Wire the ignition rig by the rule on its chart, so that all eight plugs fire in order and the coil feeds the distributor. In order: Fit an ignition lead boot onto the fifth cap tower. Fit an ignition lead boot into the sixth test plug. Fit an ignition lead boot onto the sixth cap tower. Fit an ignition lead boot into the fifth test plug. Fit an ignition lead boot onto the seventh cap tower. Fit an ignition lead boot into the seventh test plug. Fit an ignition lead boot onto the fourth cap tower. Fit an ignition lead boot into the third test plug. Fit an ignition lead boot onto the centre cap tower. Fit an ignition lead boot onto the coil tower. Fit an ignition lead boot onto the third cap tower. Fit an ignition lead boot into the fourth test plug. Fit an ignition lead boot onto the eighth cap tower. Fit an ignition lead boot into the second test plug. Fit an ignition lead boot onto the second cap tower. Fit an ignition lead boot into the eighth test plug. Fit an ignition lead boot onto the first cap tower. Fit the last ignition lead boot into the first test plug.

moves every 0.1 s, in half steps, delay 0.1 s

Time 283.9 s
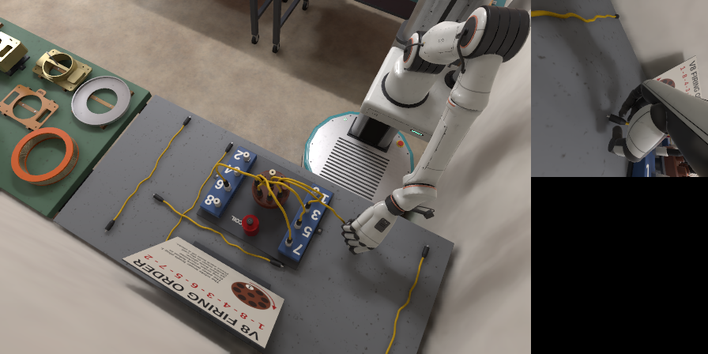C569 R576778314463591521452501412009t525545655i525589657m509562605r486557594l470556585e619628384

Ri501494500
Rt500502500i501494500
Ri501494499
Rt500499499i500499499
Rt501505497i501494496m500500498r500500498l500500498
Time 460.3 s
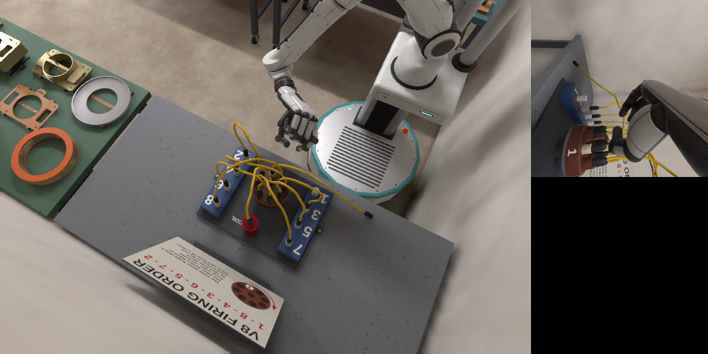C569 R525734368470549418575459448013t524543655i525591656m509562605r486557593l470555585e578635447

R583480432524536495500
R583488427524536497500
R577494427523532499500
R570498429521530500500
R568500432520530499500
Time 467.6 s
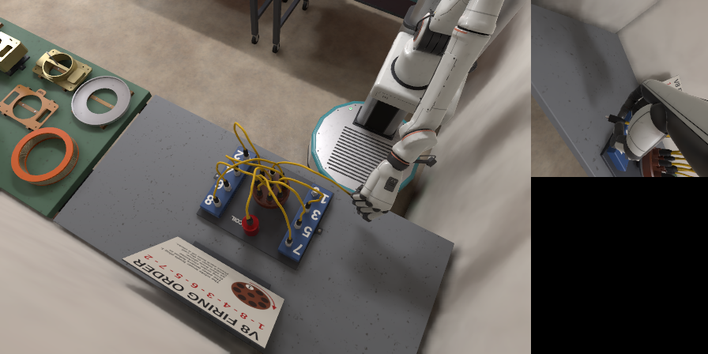C569 R575753335453588506482497402000t525551653i526582657m509564589r486561580l469559572e628616427

R417440552509478541500
R412462558507478536500
R412484555506482532500
R423504540504488522500
R437522521
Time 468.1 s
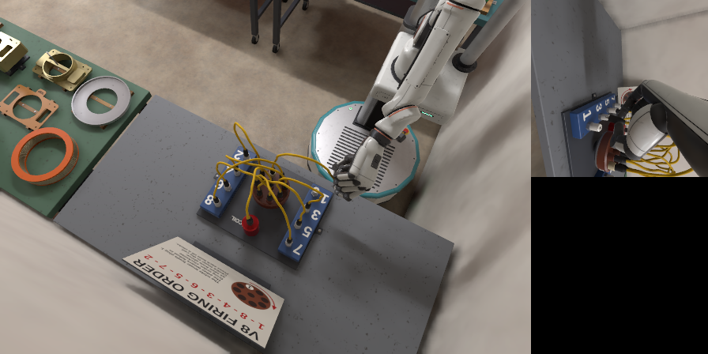C569 R553743347429571499501500400000t525551653i526582657m509564589r486561580l469559572e628613436

R454530506502500504500
R466524502
R479512500
Rt502512496i504484490
hold
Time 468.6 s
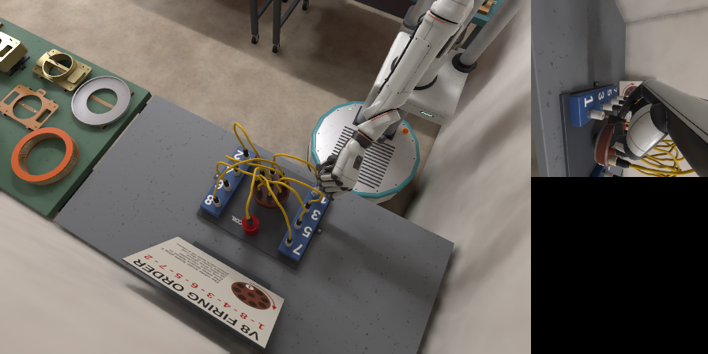C569 R543749348427569499502501400000t525551653i526582657m509564589r486561580l469559572e620616430

hold
hold
hold
hold
hold
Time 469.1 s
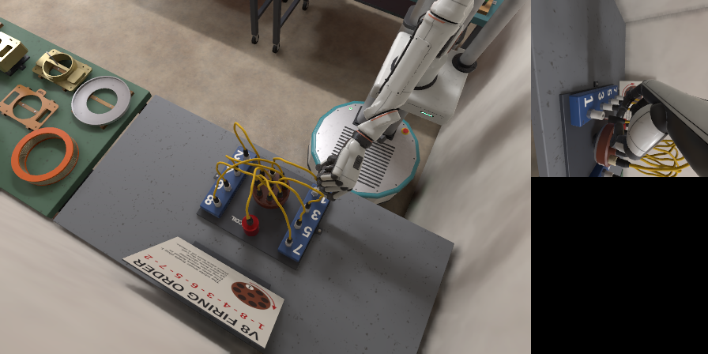C569 R543749348427568499502501400000t525551653i529582657m509564589r486561580l469559572e620616430

hold
R493504496
R488510489
R485514487
R488516486
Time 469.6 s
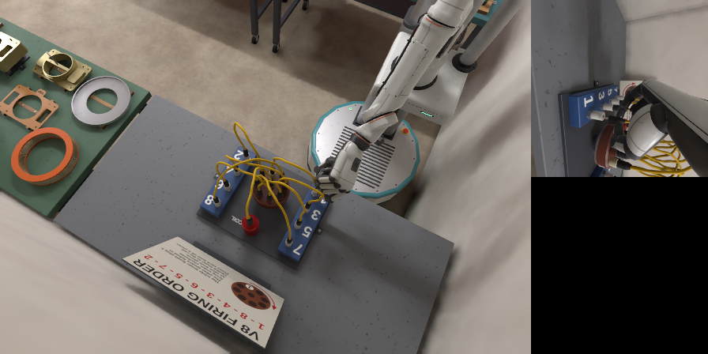C569 R541751346427568499502501400000t525551653i529582657m509564589r486561580l469559572e619617428

R490512491
R490508493
R490504496
R493504496497500503500t503512496i500483490
R501502501492500512500t502514494i500484491
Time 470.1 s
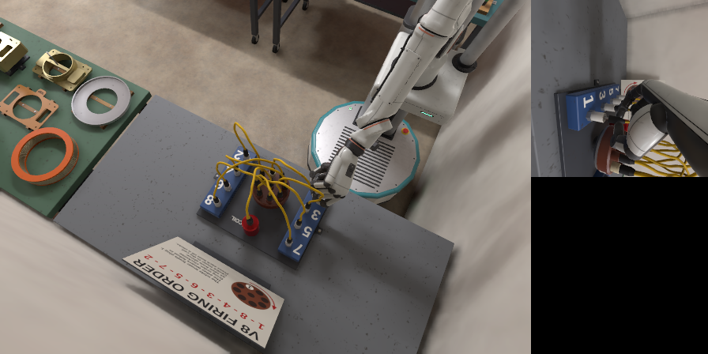C569 R538754343427568499501500400000t524551653i529582657m509564589r486561580l469559572e615620423

R510502507486502525500
R515500511483504531500
R513502512483504531500
R512504511483502531500
R512506511486502530500
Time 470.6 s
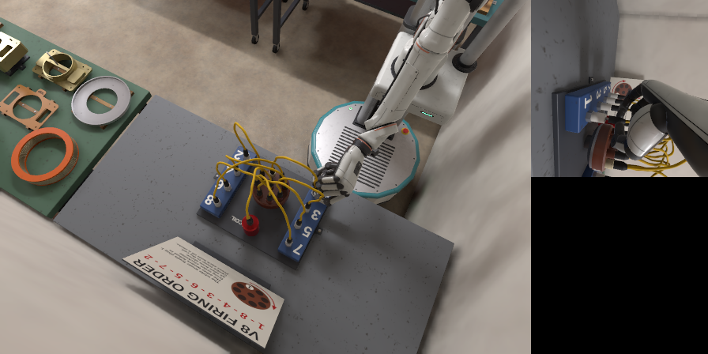C569 R540752344414550493501487401000t523552653i529582657m509564589r486561580l469559572e613624417

R509504508492502520500
R503504506498502509500
hold
hold
hold
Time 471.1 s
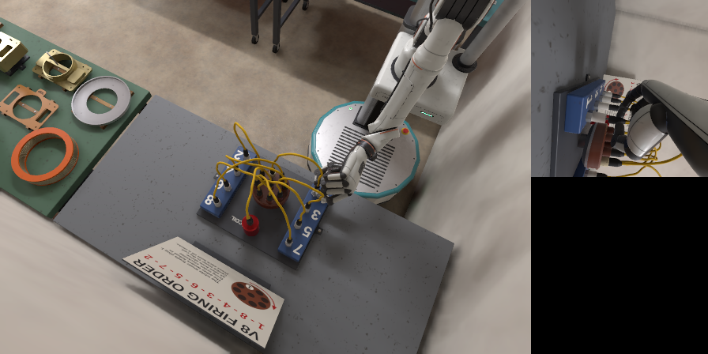C569 R541752345409539491502481402000t523552653i529582657m509564589r486561580l469559572e611629409

hold
R500508506497500500500
R500514506494500500500
R499518507494500500500
R499522507496500499500
R499522507
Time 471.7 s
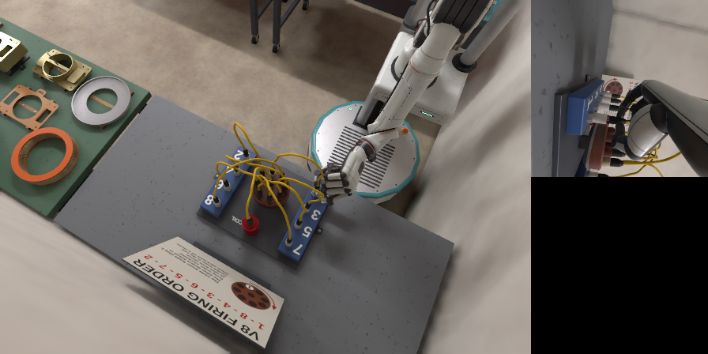C569 R541753345409539489502477403000t522552652i529582657m509564589r486561580l469559572e609632406

R499518507
R499518507501502501500
hold
hold
hold
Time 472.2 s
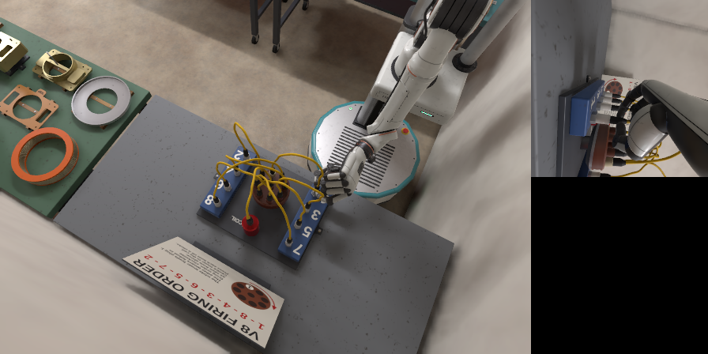C569 R541754345408539489502476403000t521553652i529582657m509564589r486561580l469559572e609633405

R497508506
R497502503
R499498501
R499496501
hold
hold
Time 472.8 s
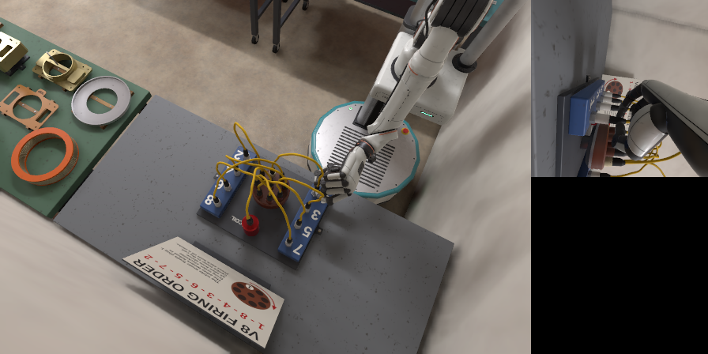C569 R541754345409539489502477403000t522552652i529582657m509564589r486561580l469559572e609632406

Rt502507498i500491496
Rt499500500i500499500
Rt500499500i500501500
Rt500499500i500502500
Rt500498500
Rt500498500i500502500
Rt501493501i499507499m500498506r500497504l501498504
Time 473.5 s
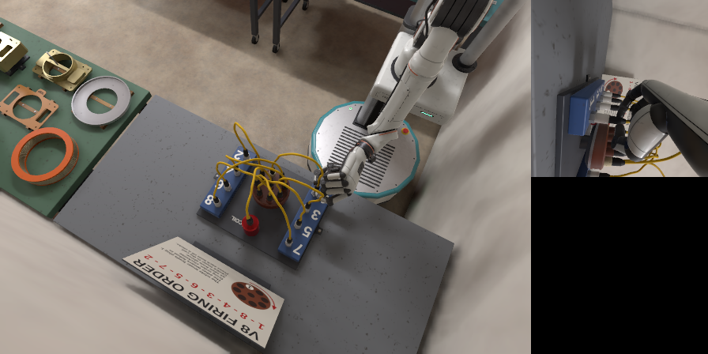C569 R541754345408539489502477403004t522549653i529584657m509564589r486561580l469559572e609632406

Rt502494501i497506499m500499508r500496505l500498504
Rt502497501m500500508r500497509l501497508
Ri497500500m499500508r500499505
Rt501500501m499499507r500500504l501500504
Rm500499506r500500503l500500502
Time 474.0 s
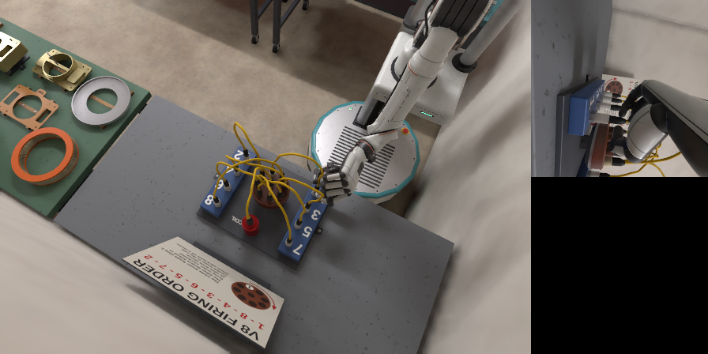C569 R541754345408539489501477403011t524544654i525590656m509563601r486557588l470556581e609632406

R502498504m500500503l500500503
R503498503r500500503
R510498501m500500501r500500503l501500502
R521496500
R542488498
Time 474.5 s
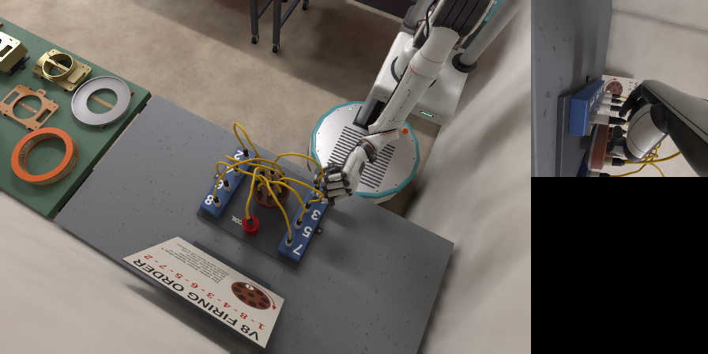C569 R543754345408539489502477403011t524543655i525590657m509562605r486557593l470556584e611631406

R565474491497502503500
R569460481498510509500t500494500i499505500
R554450468496522516500t499488502i499511500
R545450468498532520500t496485509i497515509
R547454481502536518500t496486516i497517520
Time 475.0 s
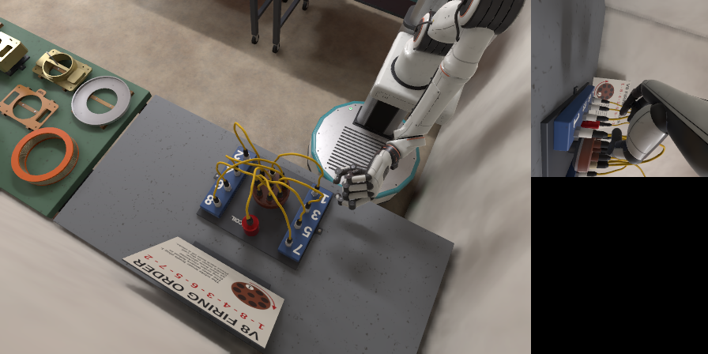C569 R558742340404529502490474404028t523532658i523601659m509562605r486557593l470556584e627629402

R555448496503540511500t498485518i498515518
R564428513503540500500t502483512i500511509
R568412524499536489500t502484505i501515502
R558408528495526482500t501482501i500518501
R539424525494518483500t502482500i500520500
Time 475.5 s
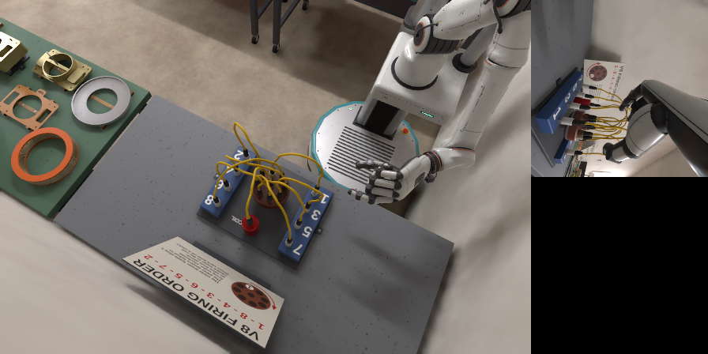C569 R573725344409531529462475411063t522509676i522624678m509562605r486557594l470556584e640623409

R522448520497514489500t501483500i500517499
R512470511501510493500t499488499i500514498
Rt498491499
hold
R497500503500502500500t499497499
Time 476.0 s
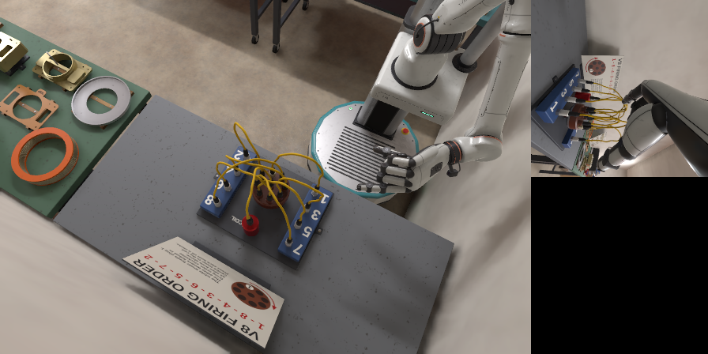C569 R578716348415538536453477415098t522486676i521649676m509562605r486557594l470556584e642617423

R500498503
R500498503
hold
hold
hold
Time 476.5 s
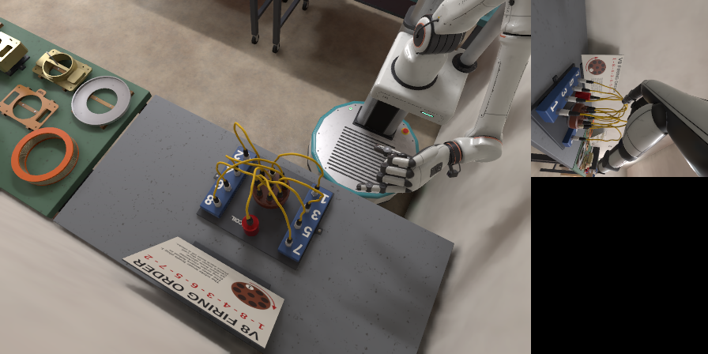C569 R579716348415538537453477415100t521484675i521649676m509562605r486557594l470556584e642617422

hold
hold
hold
hold
hold
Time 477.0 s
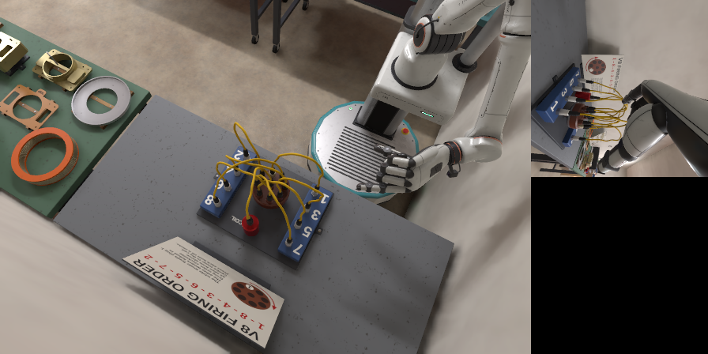C569 R579716348415538537453477415100t521484675i521649676m509562605r486557594l470556584e642617422

hold
hold
hold
hold
hold
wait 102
done
